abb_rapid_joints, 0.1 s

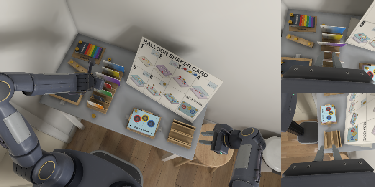R joints 42 27 19 87 -1 73 62, 434 -348 186, -4 50 -87, 100 7 -1, 27. L joints 3 28 8 117 103 -24 71, 501 204 136, 47 2 -88, 7 -100 1, 27. Torso joints 534. Base. Camera 177 -126 1109, 33 11 -94, 41 -91 4
T_ROB_R: MoveAbsJ [42.3,27.2,19.1,87.4,-0.7,72.9,61.9], vmax, fine, tool0;
T_ROB_R: g_MoveTo 26.5;
T_ROB_L: MoveAbsJ [2.9,27.6,7.5,117.4,103.1,-24.5,71.1], vmax, fine, tool0;
T_ROB_L: g_MoveTo 27.1;
Set_torso [533.5];
Set_base [0.0,0.0,0.0];

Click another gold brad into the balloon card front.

T_ROB_L: MoveAbsJ [9.3,27.3,6.7,113.9,108.8,-24.5,64.2], vmax, fine, tool0;
